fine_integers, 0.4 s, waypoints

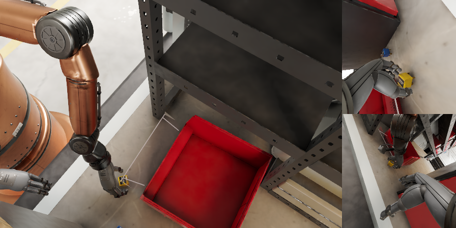R 353 -37 692, 5 3 -100, 89 45 6, 81, tips 13 -10 103, 18 89 104, 3 90 105, -11 90 102. L 528 123 586, 28 37 -88, -60 79 14, 49, tips 13 -9 105, 18 -70 105, 3 -70 105, -10 -71 102. Camera 780 47 1554, -24 34 -91, 82 58 0
35257,-3665,69154,16383,26489,870,8060,1254,-1035,10329,1775,8900,10427,331,8964,10528,-1054,8991,10217,52840,12266,58610,-8207,25921,3925,4905,1270,-857,10451,1763,-7013,10526,350,-7032,10531,-1044,-7122,10223

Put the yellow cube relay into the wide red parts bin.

35260,-3668,69146,16380,26491,871,8060,1251,-1032,10330,1776,8896,10428,329,8961,10529,-1056,8988,10219,53138,12588,57904,-8198,25909,3916,4352,1270,-1357,10451,1763,-6513,10526,350,-6532,10531,-1044,-6622,10223
